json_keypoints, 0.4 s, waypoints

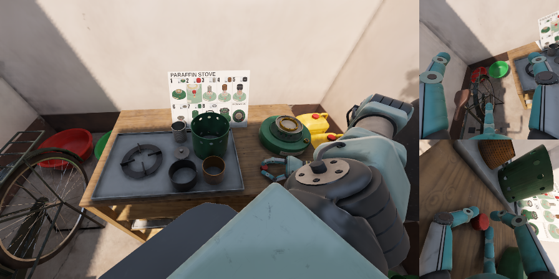R 246 -494 879, 79 49 -37, 62 -63 48, 31, tips 0 -30 146, 9 5 145, -26 15 146. L 474 310 1393, 86 -38 -35, -39 -92 5, 142, tips 0 82 147, 71 -41 147, -71 -41 147. Base. Head -38 49. Camera 84 -49 1517, 52 -41 -75, -62 -78 0
{"right": {"points": [151.1, -553.2, 923.9, 229.9, -478.3, 867.2, 261.2, -510.1, 891.4], "thumb": [0.0, -29.6, 146.1], "index": [9.2, 5.2, 145.4], "middle": [-25.7, 15.4, 146.2]}, "left": {"points": [371.1, 355.7, 1434.8, 442.3, 235.3, 1397.1, 505.6, 384.3, 1389.5], "thumb": [0.0, 82.0, 146.6], "index": [71.1, -41.0, 146.5], "middle": [-71.1, -41.0, 146.5]}, "base": [0.0, 0.0, 0.000], "head": [-0.668, 0.850]}

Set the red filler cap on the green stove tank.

{"right": {"points": [151.3, -553.9, 929.7, 224.9, -473.7, 869.0, 266.5, -516.0, 901.2], "thumb": [0.0, -31.6, 146.1], "index": [27.1, 15.5, 146.2], "middle": [-27.5, 16.0, 146.1]}, "left": {"points": [371.3, 355.6, 1434.9, 442.4, 235.2, 1397.2, 505.8, 384.2, 1389.5]}, "base": [0.1, 0.0, 0.000], "head": [-0.667, 0.850]}
